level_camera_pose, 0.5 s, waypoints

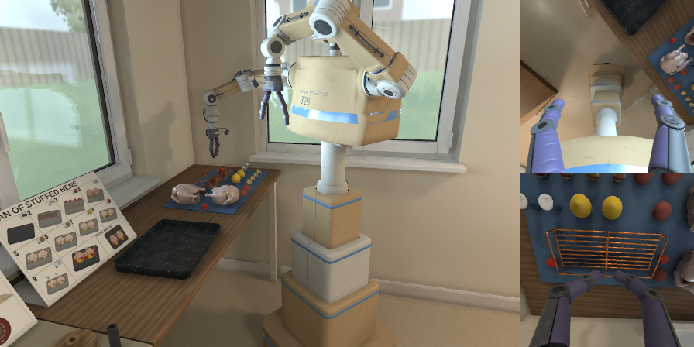R -259 491 1817, 0 100 0, -27 0 -96, 18, tips 0 -17 146, 0 17 147. L 42 206 1223, 0 100 0, -55 0 84, 126, tips 0 75 146, 0 -74 147. Base. Camera 659, -1 32 95, 100 3 0
R435623704500600500473500404018t500500500i500500500 L511551556500600500445500584126t500500500i500500500 B500500500

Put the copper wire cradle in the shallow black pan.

R435646704500600500472500404018 L510551556
